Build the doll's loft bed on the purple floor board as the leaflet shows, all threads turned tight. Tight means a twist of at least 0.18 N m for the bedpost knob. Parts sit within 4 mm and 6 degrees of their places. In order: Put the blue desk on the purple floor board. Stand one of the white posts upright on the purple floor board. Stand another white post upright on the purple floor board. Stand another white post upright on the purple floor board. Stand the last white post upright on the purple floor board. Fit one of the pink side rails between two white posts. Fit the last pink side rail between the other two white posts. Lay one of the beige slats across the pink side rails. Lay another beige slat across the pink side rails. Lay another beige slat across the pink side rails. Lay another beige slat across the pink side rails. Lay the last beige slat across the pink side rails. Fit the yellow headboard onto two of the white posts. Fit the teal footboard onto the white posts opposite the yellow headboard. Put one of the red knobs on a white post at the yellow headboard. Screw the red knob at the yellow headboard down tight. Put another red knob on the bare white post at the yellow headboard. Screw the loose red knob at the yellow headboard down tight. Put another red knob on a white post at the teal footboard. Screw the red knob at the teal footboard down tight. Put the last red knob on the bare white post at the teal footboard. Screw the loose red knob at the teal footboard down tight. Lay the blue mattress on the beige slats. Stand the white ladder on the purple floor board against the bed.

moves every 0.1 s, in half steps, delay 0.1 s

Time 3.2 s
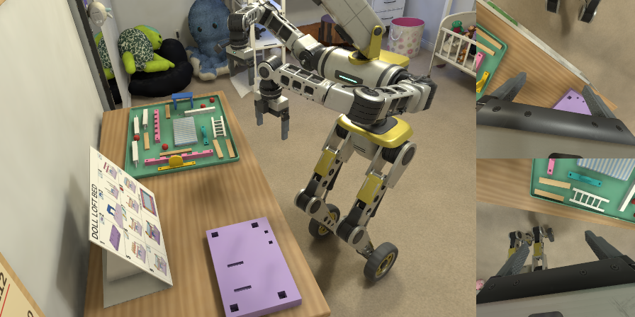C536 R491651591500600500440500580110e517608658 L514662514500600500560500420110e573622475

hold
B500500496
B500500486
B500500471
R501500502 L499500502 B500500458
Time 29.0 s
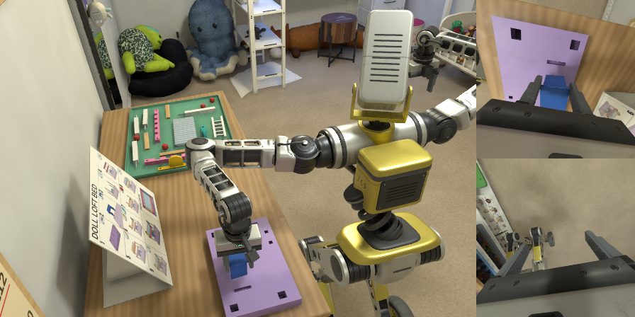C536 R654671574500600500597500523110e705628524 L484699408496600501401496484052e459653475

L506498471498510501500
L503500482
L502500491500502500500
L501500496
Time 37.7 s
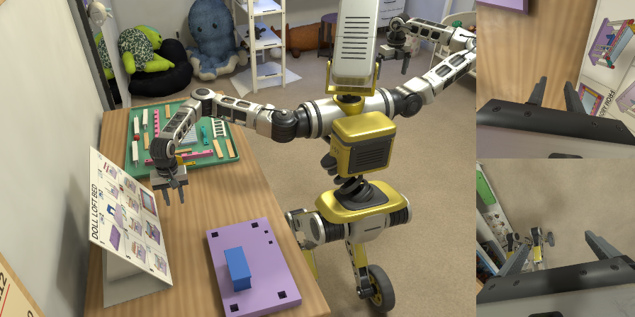C536 R643671619500600500597500523110e694628569 L430704484500600499401500483035e455650552

B563500501
B558500500
B553500500
B546500500
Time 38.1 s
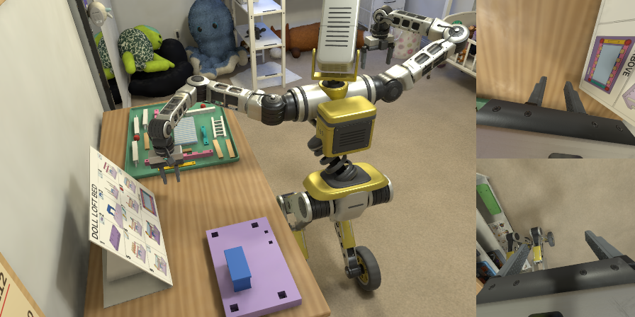C536 R637671647500600500597500523110e687627597 L424704511500600499401500483035e449650579

B537500500
B528500500
B518500500
B508500500
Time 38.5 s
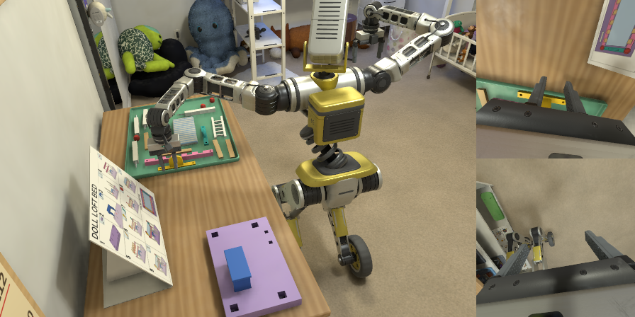C536 R633671662500600500597500523110e683627613 L420704527500600499401500483035e445650596

hold
hold
hold
hold
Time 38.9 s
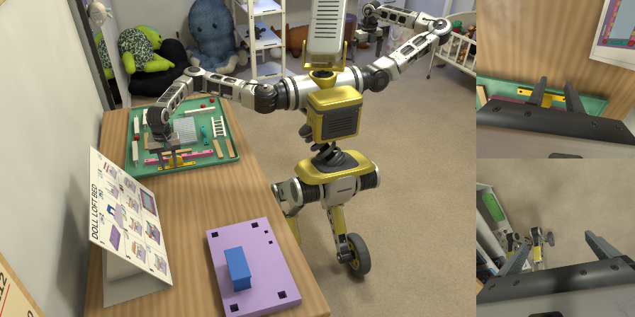C536 R632671665500600500597500523110e683627615 L419704530500600499401500483035e445650598

L483502513
L465506529500498500500
L448508544
L435510555500496500500
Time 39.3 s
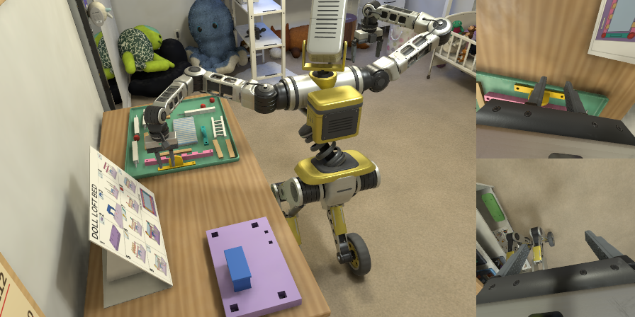C536 R632671665500600500597500523110e683627615 L415705533500600499402500482035e445650599

L421512565500496500500
L411514574500496500500
L406514578501496502500
L407514575501494502500
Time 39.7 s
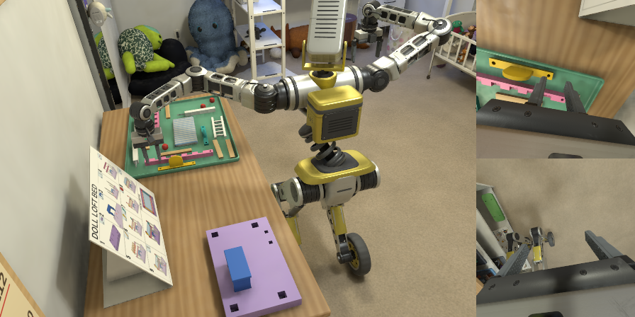C536 R632671665500600500597500523110e683628615 L399708547501600499402500480035e446651602

L419514565
L435512555
L453510539502498501500
L469510524
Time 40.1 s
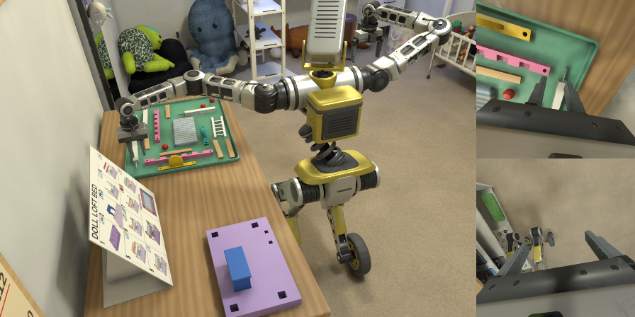C536 R632671665500600500597500523110e683628615 L381711562500600499403500477035e444654597

L481508512501498502500
L490504507
L495502504
hold
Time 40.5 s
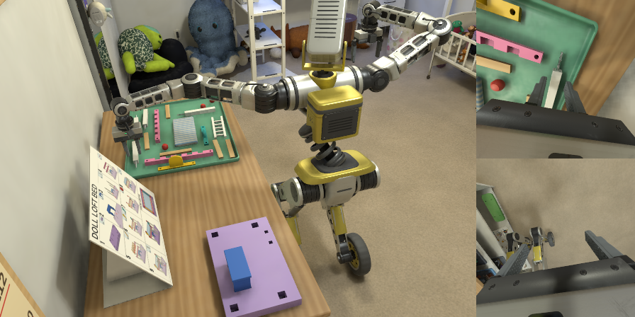C536 R632671665500600500597500523110e683628615 L376712566500600499403500476035e442655594

hold
hold
hold
L502510499
L502522499
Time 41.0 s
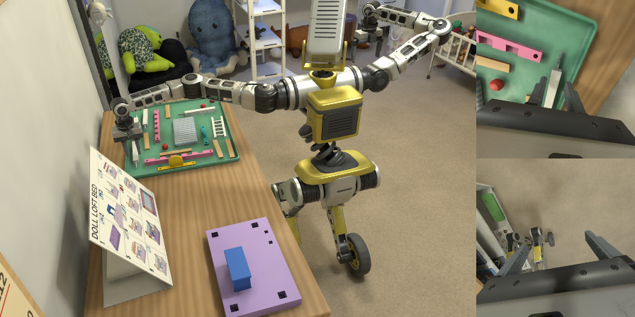C536 R632671665500600500597500523110e683627615 L376712566500600500403500476035e442655594

L502530499
L502532499499500498500
L500526500
L499518498
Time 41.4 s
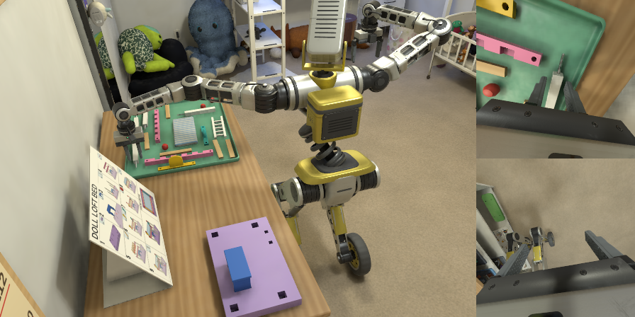C536 R632671665500600500597500523110e683627615 L376718566500600500403500476035e442658594

L500508500
hold
L500500500
hold
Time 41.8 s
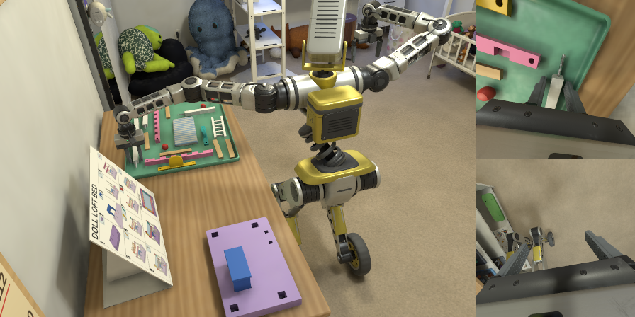C536 R632671665500600500597500523110e683627615 L376721565500600500403500476035e442659594

hold
hold
hold
L499500498
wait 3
L500500500500500500465
hold
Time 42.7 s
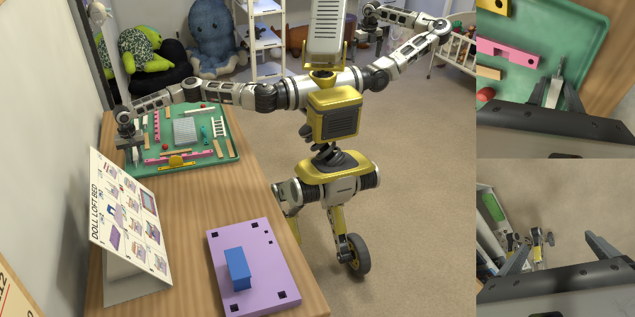C536 R632671665500600500597500523110e683627615 L376721565500600499403500476035e442659594

hold
hold
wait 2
L500480500
L503456497
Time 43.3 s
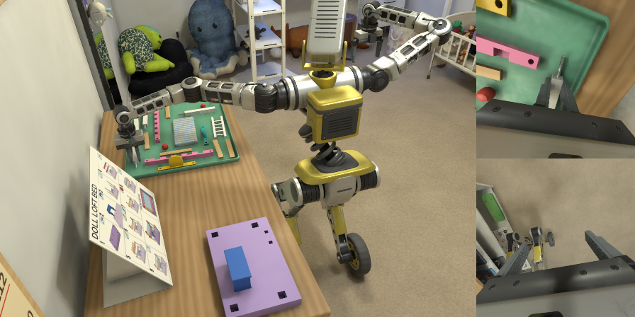C536 R632671665500600500597500523110e683627615 L376721565500600500403500476019e442659594

L518442482493500498500
L532438459482502497500
L552440435469504494500
L569446415460504493500
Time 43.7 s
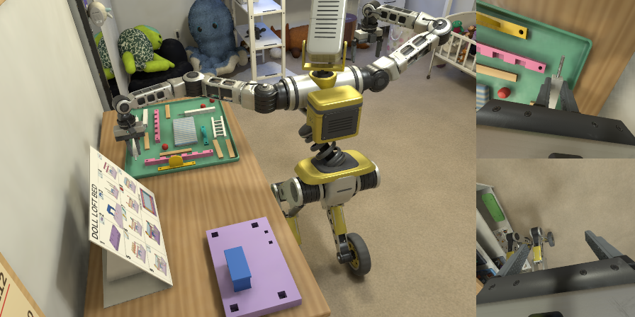C536 R632671665500600500597500523110e683627615 L381708559502600490403499477019e443654597

L576450405455502490500
L577452402455502490500e513536530
L577452402455504490500
L579454400453504489500
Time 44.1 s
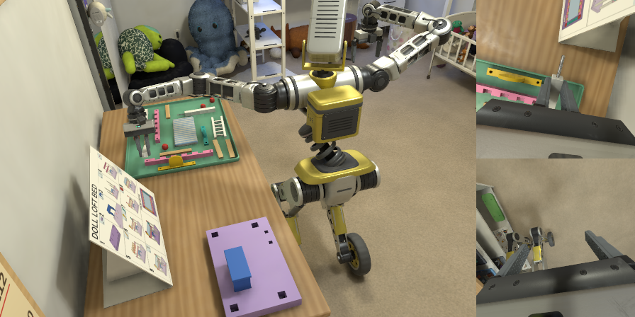C536 R632671665500600500597500523110e683627615 L398696538507591459402498479019e448658606

L579456400453502489500
L574464405455502488500
L558494429466502491500
L538526458477500494500
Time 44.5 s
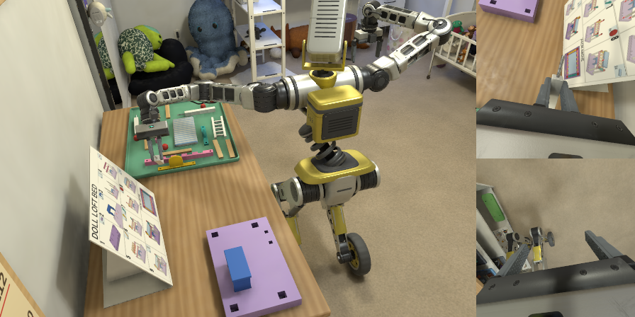C536 R632671665500600500597500523110e683627615 L414688518512572432402499482019e451668609

L516538483487500498500
L502536501
L500526506
L499514504
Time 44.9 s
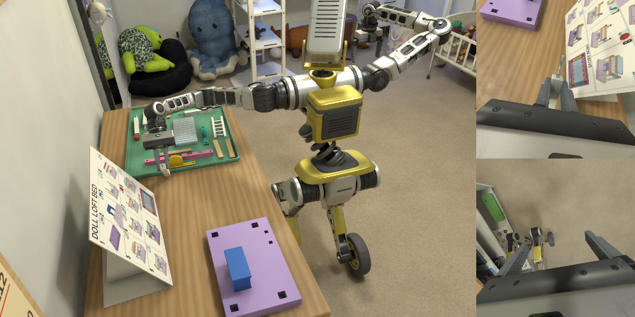C536 R632671665500600500597500523110e683627615 L417696515513566426402500482019e453676611

hold
hold
hold
L498504509502500499509
L496506516
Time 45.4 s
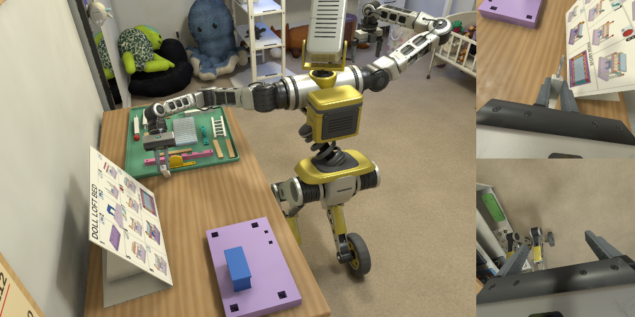C536 R632671665500600500597500523110e683627615 L417697515513567426402499482019e454677611

L496500516507500502500
L498490515516498504500
L497484520524498503509
L495482524531500506500
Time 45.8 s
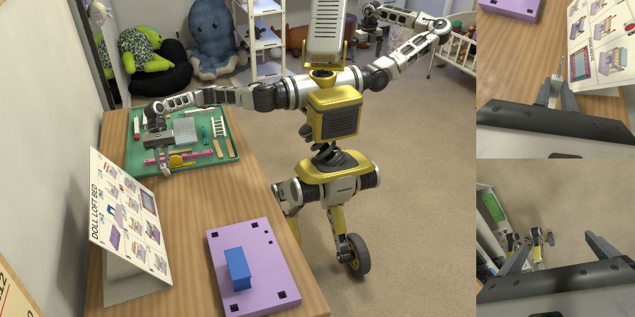C536 R632671665500600500597500523110e683627615 L417697519513571431402500481020e454674612

L494480531538500508500
L494478535540500507500
L493478540542500507500
L492482542544500508500
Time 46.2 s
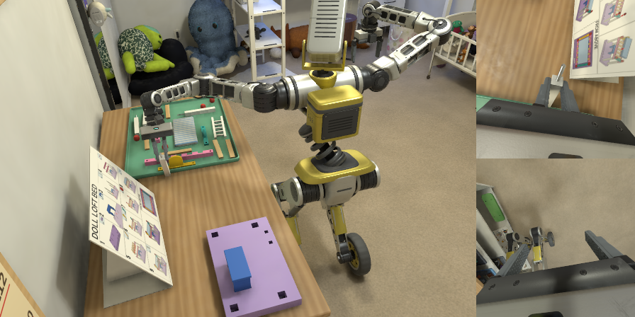C536 R632671665500600500597500523110e683627615 L416693524510585449402500481020e450660610

L493486542544500508500
L493488542542500508500
L492490538535500506500
L494494529528500504500
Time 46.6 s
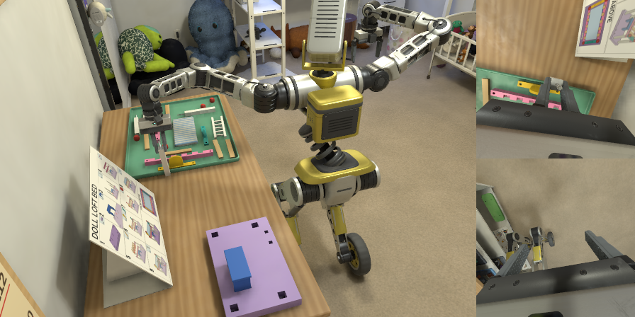C536 R632671665500600500597500523110e683627615 L414689533504598479402500481020e449647605

L496496522520500505500
L498498513513500502500
L498500507507500502500
L499500502
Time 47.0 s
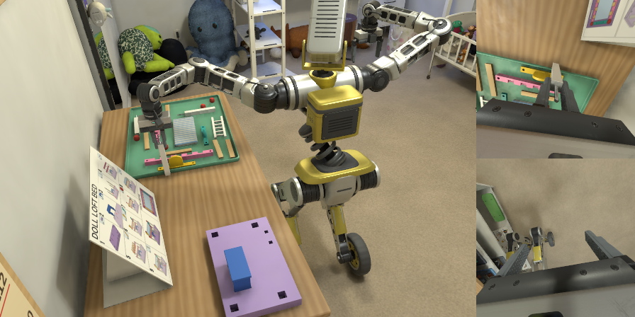C536 R632671665500600500597500523110e683627615 L413688540500600499402500481020e448642602

hold
hold
L502482499500500500490
L503462497
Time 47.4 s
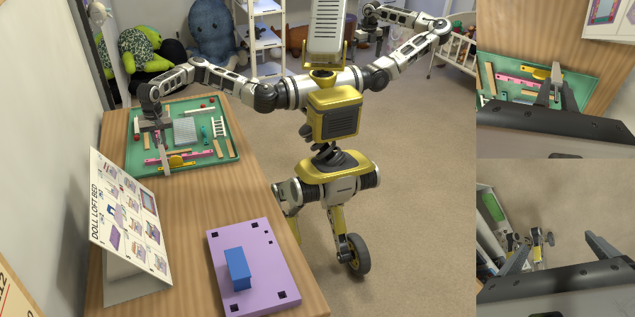C536 R632671665500600500597500523110e683627615 L413688540500600500402500481020e448642602

L516452485e504468486
L532452468501500502500e505458480
L549460448501498504500e498466471
L563470431501498504500
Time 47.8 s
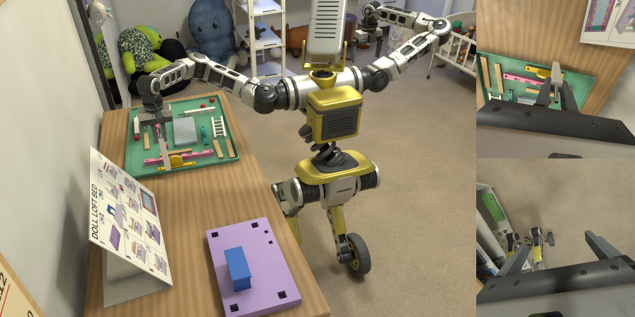C536 R632671665500600500597500523110e683628615 L416678536499600500402499482019e449636600

L570476425502498506500e495466454
L572476427502498506500e500458450
L572476427502496506500e498466442
L572478425501496504500
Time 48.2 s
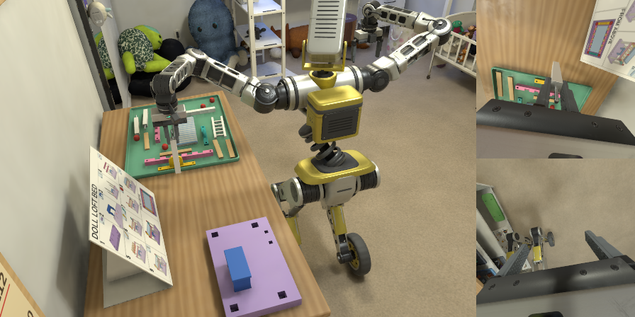C536 R632671665500600500597500523110e683628615 L431672521494600502402495480019e448628590

L572478425501498504500
L570476425500498506500
L564478433499498504500
L554482442501498502500
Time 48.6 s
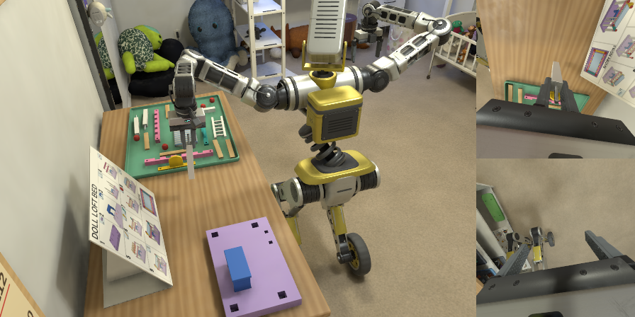C536 R632671665500600500597500523110e683628615 L447667504490599503403491477019e447624574

L541486455501498502500
L530490468
L516492483499500502500
hold
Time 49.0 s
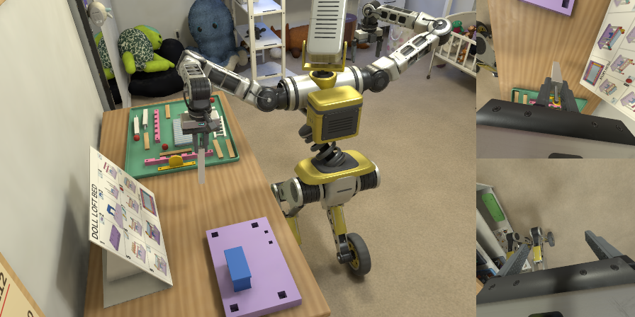C536 R632671665500600500597500523110e683628615 L457664494488599504403489476019e449620562

L500500500
hold
B499500500
B495500500
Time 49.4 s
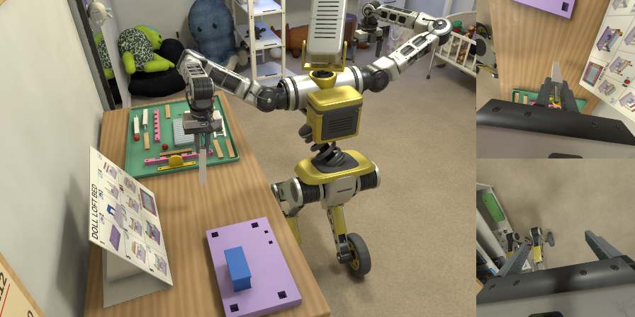C536 R632671665500600500597500523110e683628615 L458663494487599503404488476019e450619562

B487500500
B477500500
B467500500
B459500500
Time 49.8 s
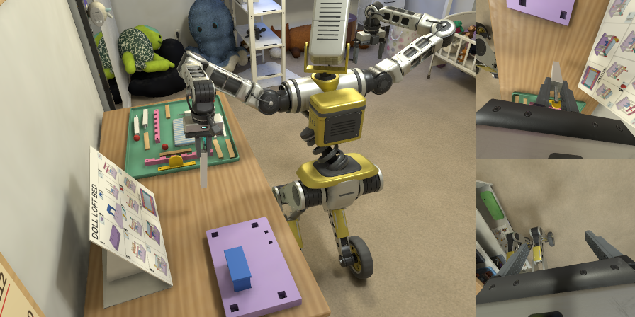C536 R634671658500600500597500523110e684628610 L459663487487599503404488476019e451619557

B453500500
B447500500
B441500500
B436500500
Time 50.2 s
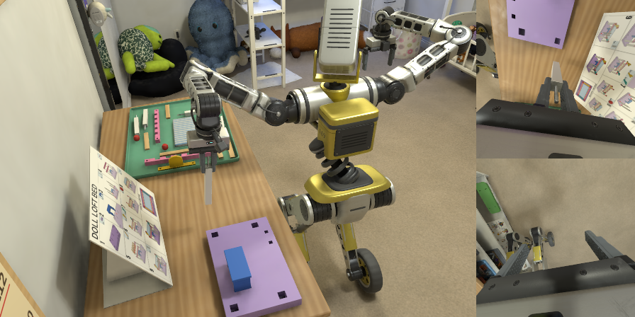C536 R639671637500600500597500523110e689628590 L464663465487599503404488476019e456619537

B434500500
B433500500
B433500500
B434500500
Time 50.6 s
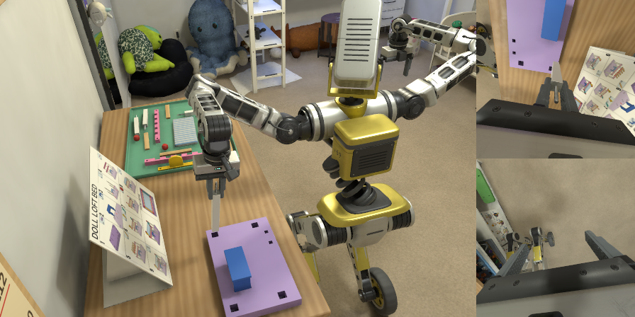C536 R646671608500600500597500523110e696628562 L471664437487599503404488476019e462619508

B436500500
B440500500
B445500500
B451500500
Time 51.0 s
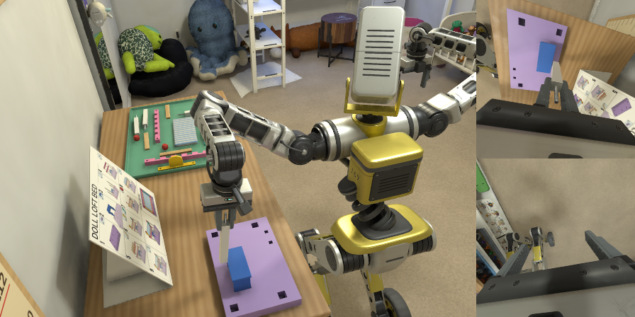C536 R652671581500600500597500523110e702628534 L478664409487599503404488476019e469619481

B458500500
B467500500
B475500500
B484500500
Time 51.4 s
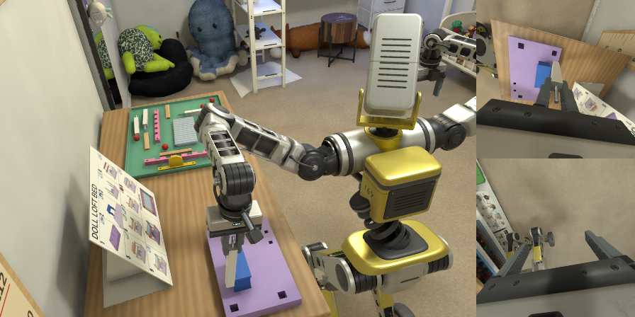C536 R656671564500600500597500523110e707628516 L482664393487599503404488476019e473619462

hold
hold
hold
hold
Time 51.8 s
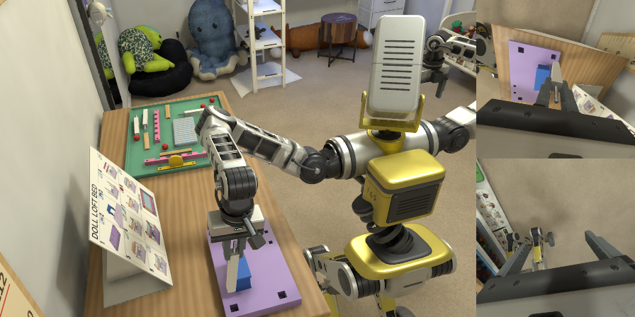C536 R657671562500600500597500523110e708628512 L482663390487599503404488476019e474619458

hold
hold
L499516498
L501536496
L501552496
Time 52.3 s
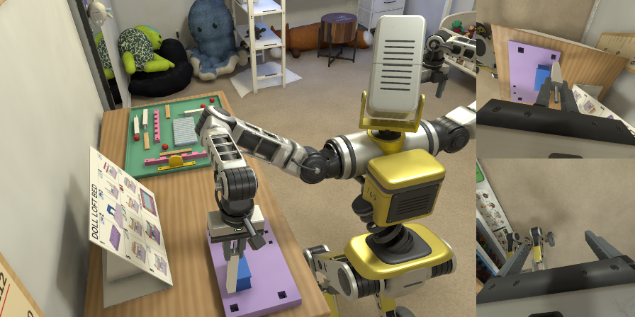C536 R657671562500600500597500523110e708628512 L482665390487599503404488476019e474620458

L500556494
L501548496
L501534498
L500520500
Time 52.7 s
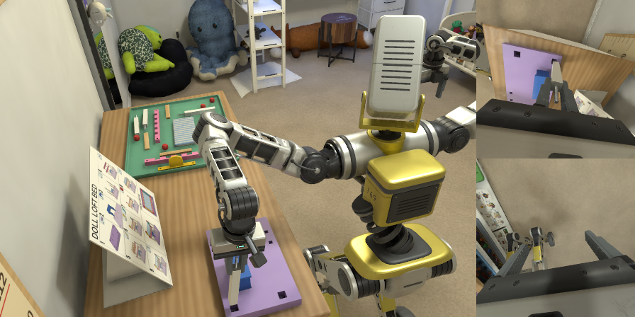C536 R657671562500600500597500523110e708628512 L482676389487599503404488476019e472623457

L500510500
L500504500
hold
hold
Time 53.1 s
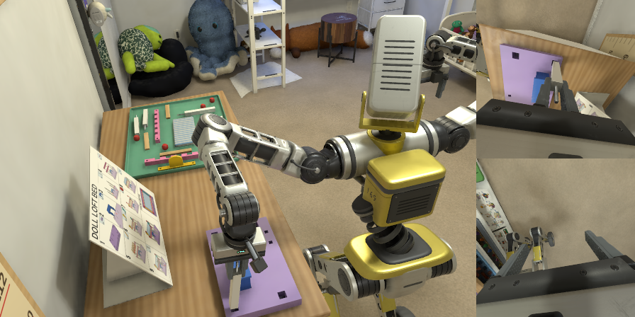C536 R657671562500600500597500523110e708628512 L483679389487599503404488476019e471624457

hold
hold
hold
L499500502
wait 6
L500510500504500501500
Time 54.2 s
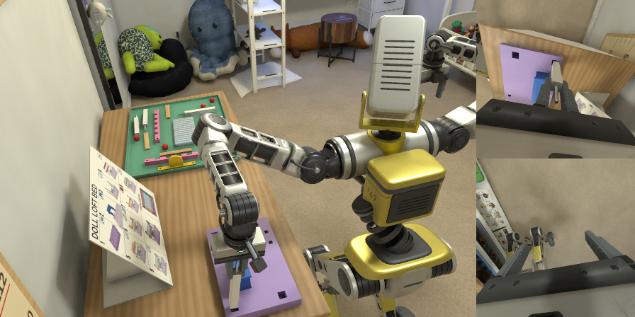C536 R657671562500600500597500523110e708628512 L482679389487599503404488476019e471624457

L500520500506502500500
L501520498
L501514498
L505506496
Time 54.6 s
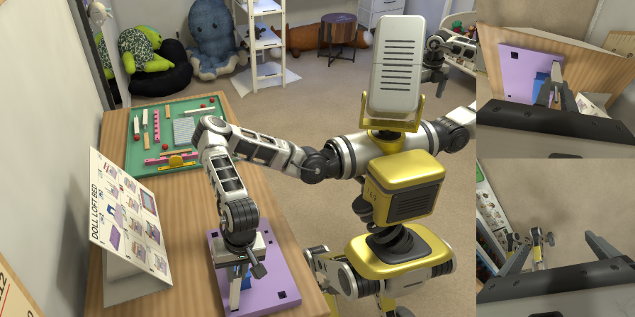C536 R657671562500600500597500523110e708628512 L482682389487599506403489477019e471625455

L509502495
L505504496499500496500
L497506503495500491500
L481506512488500481500
